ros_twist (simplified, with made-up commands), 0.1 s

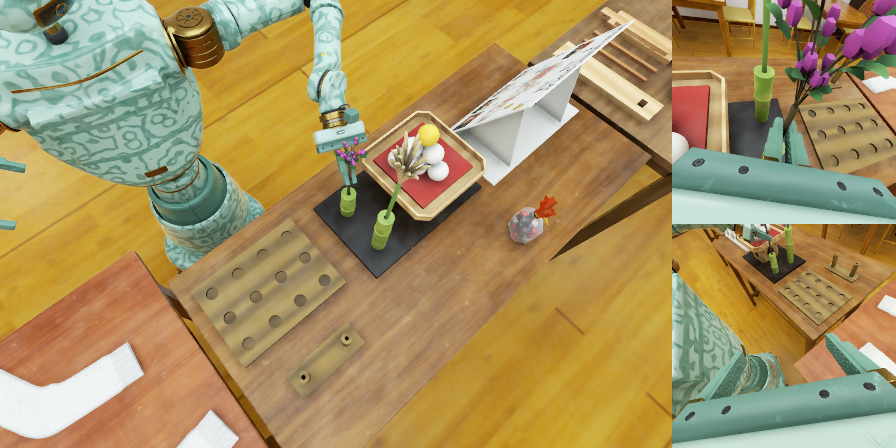R 310 -181 329, 20 71 -68, 97 -25 2, 110. L 470 432 180, 82 -12 -56, -14 -99 1, 6. Base. Camera 847 219 945, -35 16 -92, 43 90 0

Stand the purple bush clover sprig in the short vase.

right_twist: {linear: {x: 0.000, y: 0.000, z: 0.000}, angular: {x: 0.00, y: 0.00, z: 0.00}}
right_gripper: {position: 0.110}
left_twist: {linear: {x: -0.010, y: 0.002, z: -0.023}, angular: {x: 0.00, y: 0.00, z: 0.00}}
left_gripper: {position: 0.006}
cmd_vel: {linear: {x: 0.000, y: 0.000}, angular: {z: 0.00}}
